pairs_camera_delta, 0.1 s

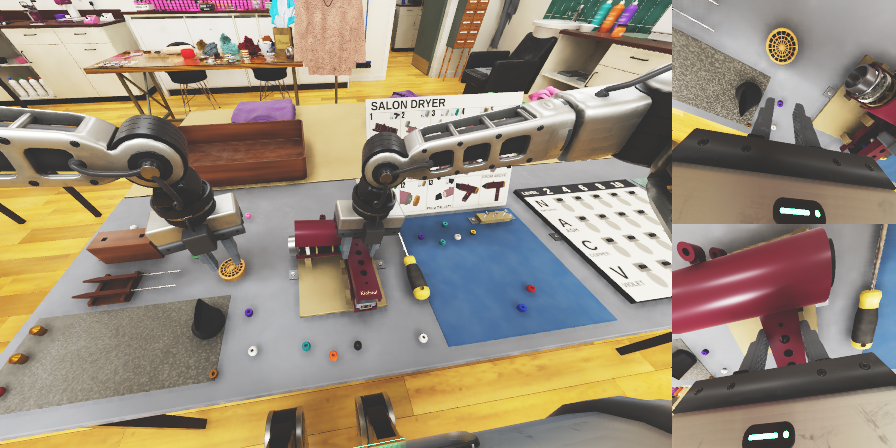R 45 56 460, -10 69 72, 98 -3 17, 43. L -197 64 396, 0 68 73, 93 -28 25, 27. Base. Head -8 47. Camera 455, 0 -68 -73

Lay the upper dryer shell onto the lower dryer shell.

R: position x=-1 y=+7 z=+7 rotation rx=+0.1 ry=-0.1 rz=+0.2 grip=-10 | L: position x=+0 y=+0 z=+0 rotation rx=+0.1 ry=+0.1 rz=+0.0 | base forward=+0 left=+0 turn_left=+0.0
